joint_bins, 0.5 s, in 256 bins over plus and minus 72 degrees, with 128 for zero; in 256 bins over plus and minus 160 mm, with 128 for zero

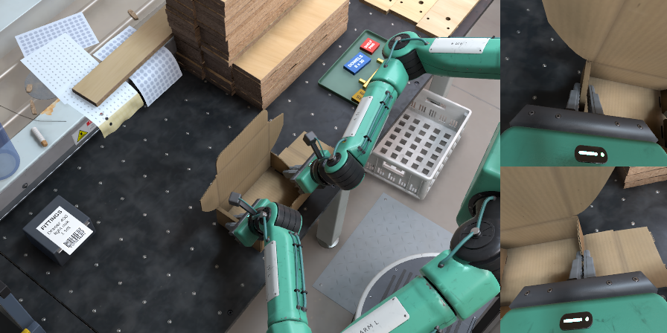R joints 59 9 -93 102 14 -96 100, 548 61 891, 71 -9 -70, -14 -99 -1, 3. L joints 53 57 -77 116 28 -59 64, 593 262 905, 64 -9 -76, -12 -99 1, 15. Torso joints 701. Base. Camera 167 876 2308, 28 -46 -84, -87 -50 -2

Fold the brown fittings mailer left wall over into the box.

128 128 128 128 128 128 128 1 127 128 128 128 127 130 128 18 128 128 128 128
